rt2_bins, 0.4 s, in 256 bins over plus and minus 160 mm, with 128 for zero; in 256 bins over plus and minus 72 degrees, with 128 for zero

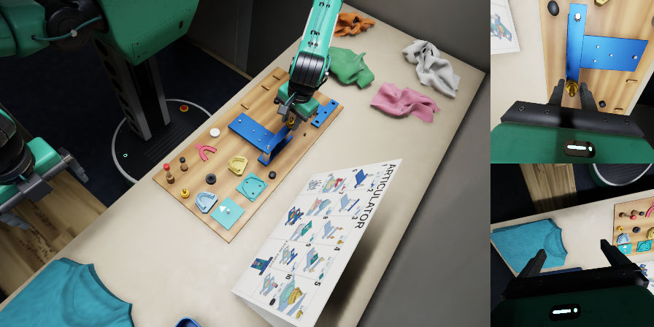R 429 -522 1085, 0 0 -100, 0 100 0, 110. L 604 56 906, 0 1 -100, -99 10 0, 31. Base. Camera 805 -487 1612, -26 42 -87, 77 63 7

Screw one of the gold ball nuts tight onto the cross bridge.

0 128 128 128 128 128 128 0 128 128 128 128 128 127 254 128 128 128
